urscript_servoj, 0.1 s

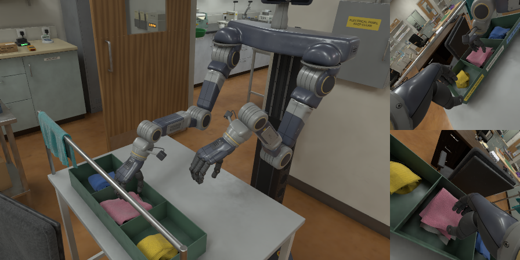R joints -9 42 -2 55 -5 -65 11, 652 -114 96, -9 0 -100, 100 0 -9, 42, tips 15 18 124, 21 76 125, 4 75 125, -13 76 121, -28 78 110. L joints -15 27 13 107 10 -94 -20, 518 116 243, 8 -4 -100, -90 42 -9, 43, tips 15 -18 124, 21 -76 125, 4 -76 125, -12 -76 122, -27 -78 109. Torso joints 677. Base. Camera 1069 623 794, -62 -63 -46, -73 68 4
servoj([-0.1514, 0.7274, -0.0359, 0.9571, -0.0814, -1.1303, 0.1997]) # right
rq_move(143) # right
set_thumb([0.015, 0.018, 0.124]) # right
set_index([0.021, 0.076, 0.125]) # right
set_middle([0.004, 0.075, 0.125]) # right
set_ring([-0.013, 0.076, 0.121]) # right
set_little([-0.028, 0.078, 0.110]) # right
servoj([-0.2678, 0.4750, 0.2337, 1.8601, 0.1692, -1.6330, -0.3440]) # left
rq_move(142) # left
set_thumb([0.015, -0.018, 0.124]) # left
set_index([0.021, -0.076, 0.125]) # left
set_middle([0.004, -0.076, 0.125]) # left
set_ring([-0.012, -0.076, 0.122]) # left
set_little([-0.027, -0.078, 0.109]) # left
set_torso([0.677])
set_base([0.000, 0.000, 0.0000])

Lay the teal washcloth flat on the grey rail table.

servoj([-0.1527, 0.7203, -0.0385, 1.0769, -0.0870, -1.2174, 0.1948]) # right
rq_move(142) # right
set_thumb([0.015, 0.019, 0.124]) # right
set_index([0.021, 0.075, 0.125]) # right
rq_move(141) # left
set_base([0.000, 0.000, 0.0002])
